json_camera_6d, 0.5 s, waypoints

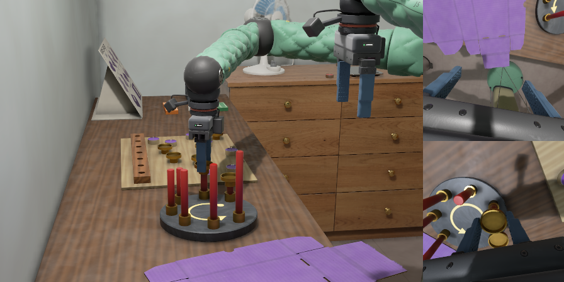R -18 52 1371, 0 96 28, 19 -28 94, 44. L 247 -68 1022, 0 96 28, -8 -28 96, 110. Base. Camera 548, 0 -96 -28
{"right": {"position": [-0.018, 0.052, 1.371], "rotation": [-0.982, -0.052, 0.184, 0.191, -0.276, 0.942], "gripper": 0.044}, "left": {"position": [0.247, -0.068, 1.022], "rotation": [-0.997, 0.027, -0.076, -0.081, -0.280, 0.956], "gripper": 0.110}, "base": [0.000, 0.000, 0.000]}

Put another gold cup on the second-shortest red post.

{"right": {"position": [-0.017, 0.060, 1.373], "rotation": [-0.983, -0.052, 0.174, 0.182, -0.279, 0.943], "gripper": 0.036}, "left": {"position": [0.246, -0.068, 1.023], "rotation": [-0.997, 0.026, -0.077, -0.081, -0.279, 0.957], "gripper": 0.110}, "base": [0.000, 0.000, 0.000]}
